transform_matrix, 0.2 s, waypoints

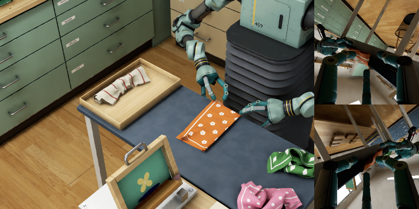R 357 -53 -7, 46 80 -38, -27 53 80, 49, tips 0 -33 146, 28 16 147, -28 16 147. L 355 93 -11, 46 -80 -37, 27 53 -80, 58, tips 0 37 147, 32 -18 146, -32 -19 147. Base. Camera 1594 852 1324, -53 -53 -66, -68 73 -5
right matrix: -0.848 -0.267 0.458 0.357 0.267 0.532 0.803 -0.053 -0.458 0.803 -0.380 -0.007; gripper: 0.049; thumb: 0.000 -0.033 0.146; index: 0.028 0.016 0.147; middle: -0.028 0.016 0.147
left matrix: -0.844 0.271 0.463 0.355 -0.272 0.528 -0.804 0.093 -0.462 -0.805 -0.372 -0.011; gripper: 0.058; thumb: 0.000 0.037 0.147; index: 0.032 -0.018 0.146; middle: -0.032 -0.019 0.147
base: 0.000 0.000 0.000

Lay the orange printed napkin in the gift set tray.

right matrix: -0.862 -0.257 0.437 0.360 0.254 0.526 0.812 -0.042 -0.439 0.811 -0.388 -0.008
left matrix: -0.844 0.270 0.463 0.358 -0.273 0.528 -0.804 0.080 -0.462 -0.805 -0.372 -0.012; index: 0.032 -0.018 0.147; middle: -0.031 -0.018 0.147
